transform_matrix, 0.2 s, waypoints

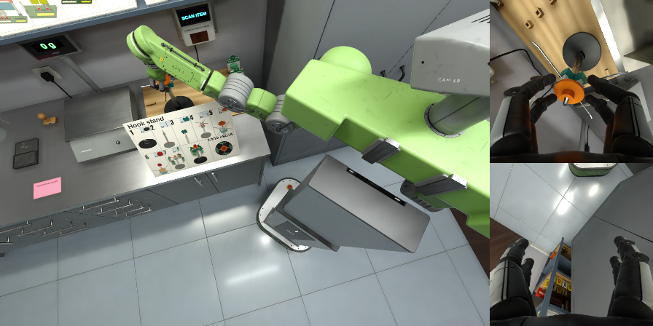R 579 -211 142, 0 0 -100, 0 100 0, 126, tips 18 -74 147, 18 74 147, -18 74 147, -18 -74 147. L -26 798 270, 12 24 -96, -95 -27 -19, 47, tips 18 31 147, 18 -32 147, -18 -32 147, -18 32 147. Base. Camera -322 165 1032, 24 20 -95, 58 -81 -2
right matrix: -1.000 0.000 -0.002 0.579 0.000 1.000 0.000 -0.211 0.002 0.000 -1.000 0.142; gripper: 0.126; thumb: 0.018 -0.074 0.147; index: 0.018 0.074 0.147; middle: -0.018 0.074 0.147; ring: -0.018 -0.074 0.147
left matrix: 0.302 -0.945 0.125 -0.026 -0.933 -0.266 0.242 0.798 -0.196 -0.189 -0.962 0.270; gripper: 0.047; thumb: 0.018 0.031 0.147; index: 0.018 -0.032 0.147; middle: -0.018 -0.032 0.147; ring: -0.018 0.032 0.147
base: 0.000 0.000 0.000

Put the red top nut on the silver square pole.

right matrix: -1.000 0.000 -0.002 0.578 0.000 1.000 -0.001 -0.210 0.002 -0.001 -1.000 0.143
left matrix: 0.368 -0.922 0.117 -0.018 -0.913 -0.335 0.234 0.794 -0.176 -0.193 -0.965 0.293
